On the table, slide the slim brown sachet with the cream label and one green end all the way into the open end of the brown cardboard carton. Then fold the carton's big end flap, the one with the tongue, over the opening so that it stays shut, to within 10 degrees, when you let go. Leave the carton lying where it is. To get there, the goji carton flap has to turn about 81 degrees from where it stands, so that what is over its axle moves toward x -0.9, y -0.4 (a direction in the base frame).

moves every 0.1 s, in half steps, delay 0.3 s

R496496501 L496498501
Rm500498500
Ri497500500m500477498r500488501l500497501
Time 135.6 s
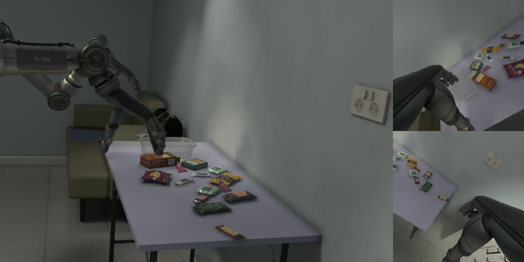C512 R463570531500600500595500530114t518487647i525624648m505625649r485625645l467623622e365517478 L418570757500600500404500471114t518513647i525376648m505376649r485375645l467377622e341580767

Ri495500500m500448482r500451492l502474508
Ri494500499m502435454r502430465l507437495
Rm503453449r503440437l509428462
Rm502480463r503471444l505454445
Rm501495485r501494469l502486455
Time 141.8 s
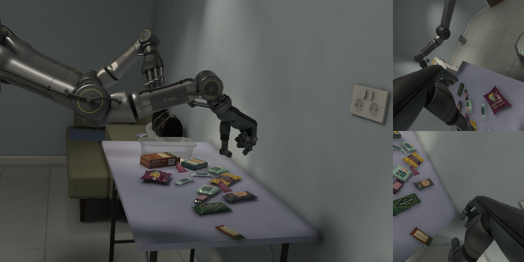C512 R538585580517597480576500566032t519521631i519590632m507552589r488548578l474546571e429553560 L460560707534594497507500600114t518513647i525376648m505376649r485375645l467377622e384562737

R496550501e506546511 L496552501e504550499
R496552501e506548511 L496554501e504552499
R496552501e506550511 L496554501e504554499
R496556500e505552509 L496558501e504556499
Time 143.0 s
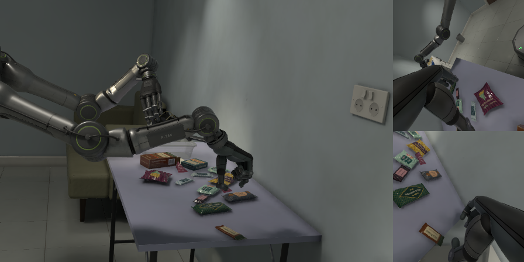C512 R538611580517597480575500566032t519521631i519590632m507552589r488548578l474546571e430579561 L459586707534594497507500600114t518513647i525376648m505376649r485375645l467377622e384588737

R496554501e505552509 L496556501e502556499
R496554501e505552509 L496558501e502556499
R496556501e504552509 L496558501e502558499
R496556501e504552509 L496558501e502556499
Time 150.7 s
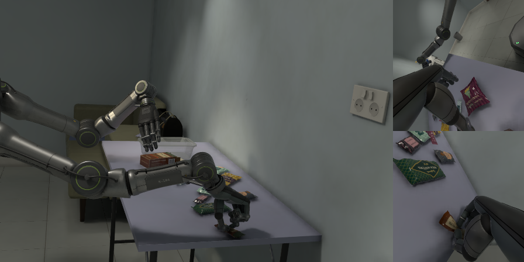C512 R539642579517597481574500567000t521540628i523562630m508551586r488548577l474547569e430604561 L460612707534594497507500600114t518513647i525376648m505376649r485375645l467377622e384613738

R496450501500500500500
hold
Ri500498499
hold
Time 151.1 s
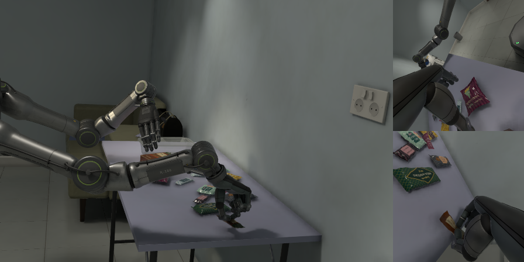C512 R539633579517597480575501566000t521540628i522562630m508551586r488548577l474547569e431600561 L459612707534594497507500600114t518513647i525376648m505376649r485375645l467377622e384613738

hold
hold
hold
hold
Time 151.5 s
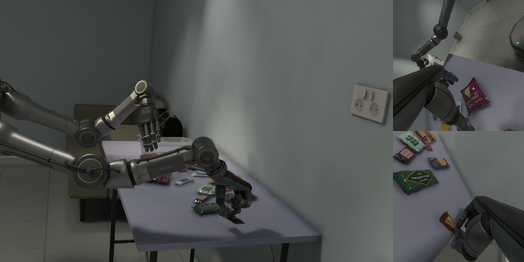C512 R539632579517597480575501566000t521540628i522562630m508551586r488548577l474547569e432599561 L460612707534594497507500600114t518513647i525376648m505376649r485375645l467377622e384614738

hold
hold
hold
hold
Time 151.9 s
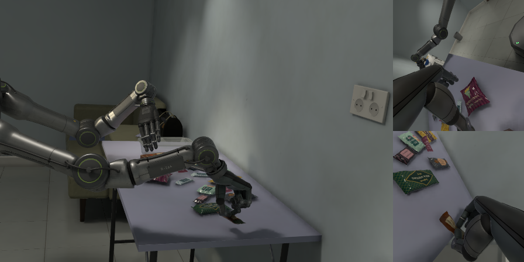C512 R539632579517597480575501566000t521540628i522562630m508551586r488548577l474547569e432599561 L460612707534594497507500600114t518513647i525376648m505376649r485375645l467377622e384613738

hold
hold
hold
hold
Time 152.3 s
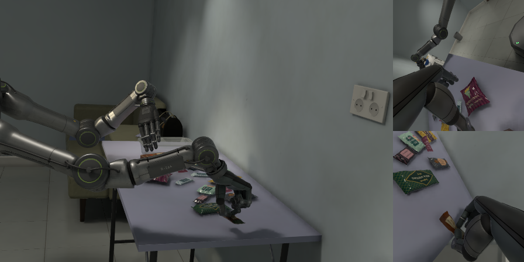C512 R539632579517597480575501566000t521540628i522562630m508551586r488548577l474547569e432599561 L460612707534594497507500600114t518513647i525376648m505376649r485375645l467377622e384614738

hold
hold
hold
R475486524500496500500
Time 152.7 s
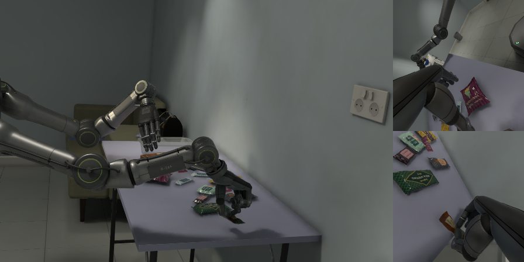C512 R539632579517597480575501566000t521540628i522562630m508551586r488548577l474547569e432599561 L460612707534594497507500600114t518513647i525376648m505376649r485375645l467377622e384614738

R452476550500494500500
R431472573500490500500
R419476586500488500500
R409482594500486500500
